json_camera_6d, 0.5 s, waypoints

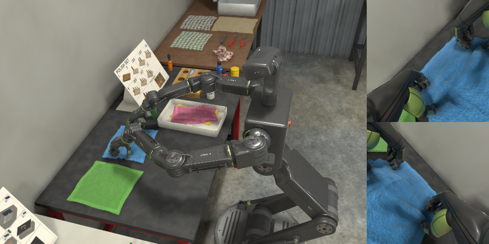R -249 42 1910, 4 78 62, -100 1 5, 29, tips 15 29 122, 21 70 124, 4 75 125, -13 73 121, -28 75 110. L -303 158 1766, 5 78 62, 88 25 -40, 48, tips 15 -16 124, 21 -79 125, 4 -79 125, -13 -77 122, -28 -80 109. Base. Camera 1206, -6 -79 -61
{"right": {"position": [-0.249, 0.042, 1.910], "rotation": [-0.031, 0.622, -0.782, -0.999, 0.014, 0.050], "gripper": 0.029, "thumb": [0.015, 0.029, 0.122], "index": [0.021, 0.070, 0.124], "middle": [0.004, 0.075, 0.125], "ring": [-0.013, 0.073, 0.121], "little": [-0.028, 0.075, 0.110]}, "left": {"position": [-0.303, 0.158, 1.766], "rotation": [0.467, -0.565, 0.680, 0.883, 0.254, -0.396], "gripper": 0.048, "thumb": [0.015, -0.016, 0.124], "index": [0.021, -0.079, 0.125], "middle": [0.004, -0.079, 0.125], "ring": [-0.013, -0.077, 0.122], "little": [-0.028, -0.080, 0.109]}, "base": [0.000, 0.000, 0.000]}

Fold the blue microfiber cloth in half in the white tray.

{"right": {"position": [-0.250, 0.045, 1.913], "rotation": [-0.030, 0.623, -0.782, -0.999, 0.013, 0.049], "gripper": 0.030, "thumb": [0.015, 0.025, 0.124], "index": [0.021, 0.070, 0.124], "middle": [0.004, 0.072, 0.125], "ring": [-0.013, 0.068, 0.121], "little": [-0.028, 0.070, 0.110]}, "left": {"position": [-0.302, 0.163, 1.768], "rotation": [0.465, -0.566, 0.681, 0.884, 0.248, -0.397], "gripper": 0.016, "thumb": [0.016, -0.036, 0.121], "index": [0.021, -0.067, 0.123], "middle": [0.004, -0.070, 0.124], "ring": [-0.013, -0.070, 0.121], "little": [-0.028, -0.072, 0.109]}, "base": [0.000, 0.000, 0.000]}
